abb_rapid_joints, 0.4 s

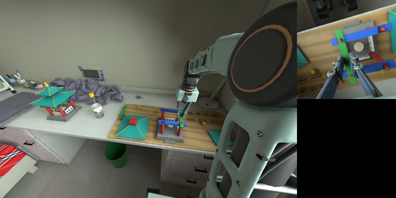R joints -13 10 -12 106 2 65 0, 452 20 158, -1 0 -100, -1 100 0, 17. Torso joints 218. Base. Camera 6 148 589, 79 12 -59, 15 -99 0
MoveAbsJ [-13.3,10.3,-11.7,106.0,2.0,64.7,0.1], vmax, fine, tool0;
g_MoveTo 17.2;
Set_torso [217.9];
Set_base [0.0,0.0,0.0];

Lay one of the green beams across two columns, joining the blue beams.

MoveAbsJ [-12.3,14.3,-11.9,101.9,3.4,69.5,-1.4], vmax, fine, tool0;
g_MoveTo 0.3;
Set_base [-0.1,0.2,0.0];
